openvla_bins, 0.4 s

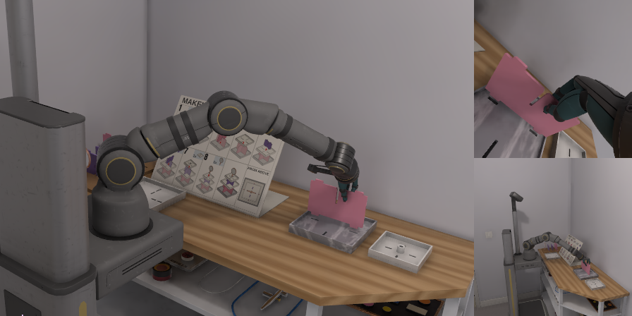R 304 108 1528, 1 85 53, 56 -44 70, 0, tips 13 33 103, 18 42 105, 3 43 105. Base. Camera 736, 6 -93 -36

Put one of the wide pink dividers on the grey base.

127 138 132 128 128 128 0 127 128 129 128 128 127 128 128 129 128 128 128
